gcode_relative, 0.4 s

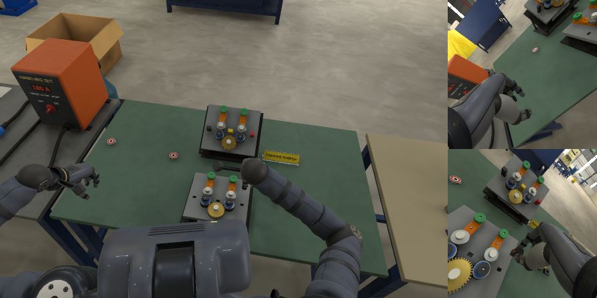R 538 -82 150, 0 -1 -100, 100 -4 0, 2, tips 15 34 124, 17 57 126, 6 45 63, -10 43 56, -22 42 51. L 412 409 173, 1 0 -100, -98 17 -1, 17, tips 15 -25 125, 15 -69 126, 7 -43 74, -10 -40 66, -21 -39 59. Base. Camera -34 -47 938, 67 6 -74, 13 -99 4

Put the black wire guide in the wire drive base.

T1 G91 G1 X-16.8 Y91.7 Z16.1 A0.4 B0.0 C-0.1 S0.2
T2 G91 G1 X0.0 Y0.0 Z0.0 A0.0 B0.0 C0.0 S16.9
